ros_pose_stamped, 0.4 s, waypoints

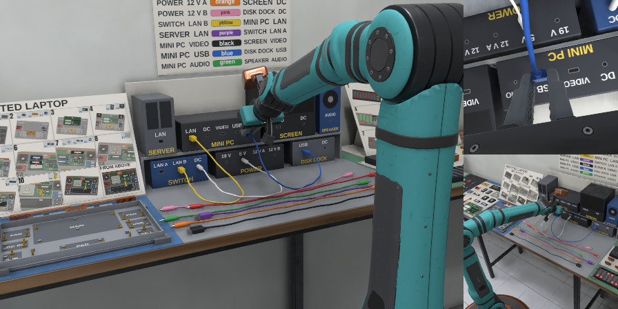R 747 -113 151, 83 -3 -56, 4 100 0, 16. Camera -426 499 415, 88 -42 -24, -44 -90 -4
pose: {position: {x: 0.7470, y: -0.1125, z: 0.1513}, orientation: {x: 0.015, y: 0.883, z: -0.010, w: 0.469}}
gripper: {position: 0.0158}

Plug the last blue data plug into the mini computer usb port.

pose: {position: {x: 0.7835, y: -0.1140, z: 0.1458}, orientation: {x: 0.022, y: 0.882, z: -0.011, w: 0.471}}
gripper: {position: 0.0000}
